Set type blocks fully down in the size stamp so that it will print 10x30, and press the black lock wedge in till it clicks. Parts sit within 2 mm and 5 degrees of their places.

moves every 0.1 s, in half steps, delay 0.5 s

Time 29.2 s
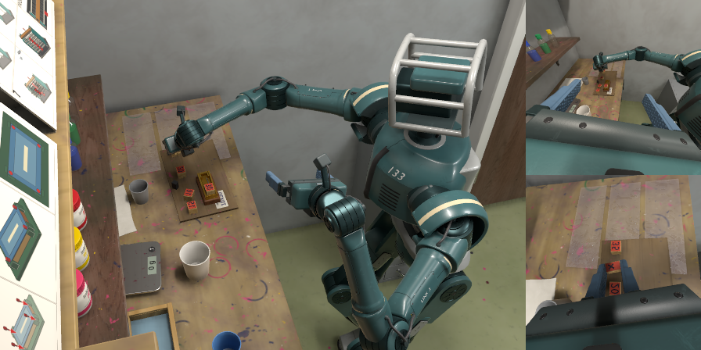C545 R428824595461577550579501561025e506784615 L513735479461536584591528530110e558783409

R508500481500444500500
R510500481498444500500
R513500479498444500500
R513500479500444500500
R513500479500444500500
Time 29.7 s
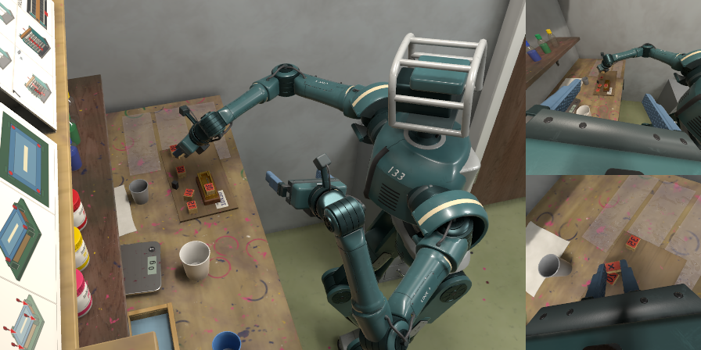C545 R430824591442577526541501591025e515784629 L513735479461536584591528530110e558783409

R513500479498444500500
R514500480498442500500
R514500482500444500500
R516500482500444502500e511496509
R516500480500444502500e505498505
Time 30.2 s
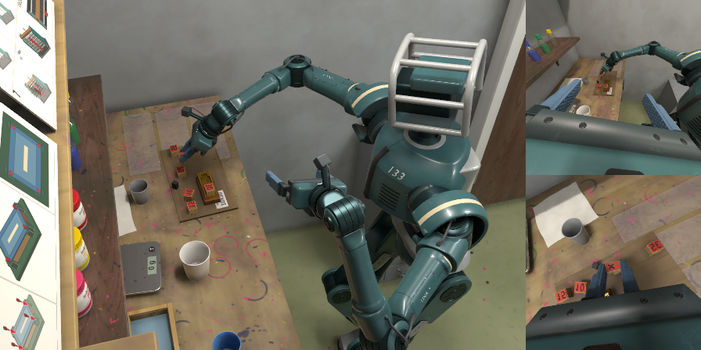C545 R433824584437577488483501599025e524783639 L513735479461536584591528531110e558783409

R518500482500444500500e496502498
R520502482500442500500e495504495
R518500482500442502500
R520500482500442500500
R522500482500442500500
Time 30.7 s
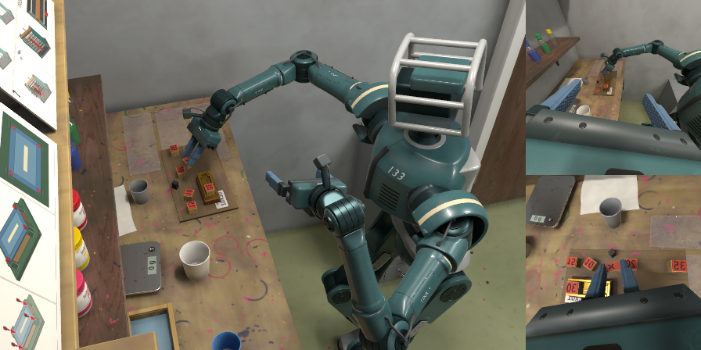C545 R437824579449576460440501580025e528782643 L513735479461536584591528531110e558783409

R522500484500444500500
R522500486500444500500
R522500486500444502500
R520500488500444502500
R519500490500448500500
